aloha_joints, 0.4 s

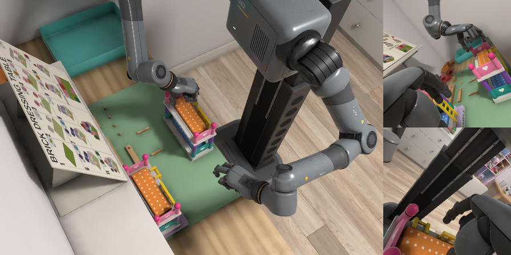R joints 90 48 -115 104 -42 59 53, 322 -35 219, -3 10 -99, -98 21 5, 45, tips 16 4 123, 27 88 125, 6 44 75, -13 40 66. L joints -26 38 25 128 100 -82 -62, 359 312 249, 13 -32 -94, -36 87 -34, 60, tips 17 -9 123, 27 -84 125, 6 -85 125, -13 -40 66. Torso joints 771. Base. Camera 763 646 1415, -29 -41 -86, -87 49 6
[-0.462, 0.672, 0.444, 2.227, 1.748, -1.438, -1.080, 0.62, 0.017, -0.009, 0.123, 0.027, -0.084, 0.125, 0.006, -0.085, 0.125, -0.013, -0.040, 0.066, 1.571, 0.830, -2.015, 1.813, -0.733, 1.036, 0.917, 0.47, 0.016, 0.004, 0.123, 0.027, 0.088, 0.125, 0.006, 0.044, 0.075, -0.013, 0.040, 0.066, 0.771, 0.000, 0.000, 0.000]

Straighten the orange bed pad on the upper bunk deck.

[-0.462, 0.672, 0.444, 2.227, 1.748, -1.438, -1.080, 0.62, 0.017, -0.009, 0.123, 0.027, -0.085, 0.125, 0.006, -0.085, 0.125, -0.013, -0.040, 0.066, 1.552, 1.086, -2.026, 1.892, -0.655, 1.027, 0.979, 0.47, 0.016, 0.004, 0.123, 0.028, 0.088, 0.125, 0.006, 0.044, 0.075, -0.013, 0.040, 0.066, 0.771, 0.000, 0.000, 0.000]
